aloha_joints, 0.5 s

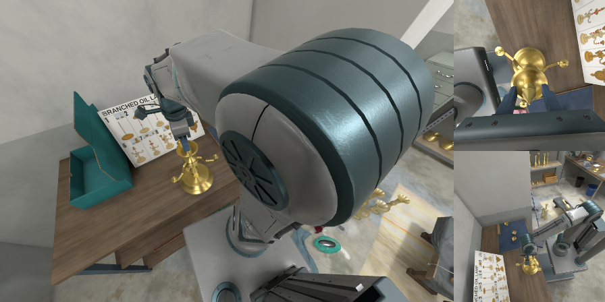R joints 28 -10 42 120 7 67 104, 372 104 278, 0 0 -100, 100 -7 0, 46. Torso joints 493. Base. Head -25 52. Camera -8 118 678, 56 -26 -79, -42 -91 0
[0.496, -0.170, 0.729, 2.099, 0.125, 1.167, 1.816, 0.42, 0.493, 0.000, 0.000, 0.000, -0.434, 0.907]

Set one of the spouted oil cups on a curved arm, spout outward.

[0.564, -0.114, 0.622, 1.960, 0.029, 1.274, 1.737, 0.45, 0.493, 0.000, 0.000, 0.000, -0.434, 0.907]
